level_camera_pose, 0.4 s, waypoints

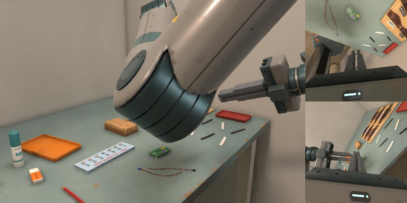R 189 186 697, -75 34 57, 48 87 11, 2. L 124 216 698, 42 89 16, -4 -16 99, 9. Camera 1167, 0 28 96, 100 1 0
R547546424425534557548587511002 L531554425542589516496484599009

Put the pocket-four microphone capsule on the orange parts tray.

R545548425425533558548587511000 L534552423544588520484486598000
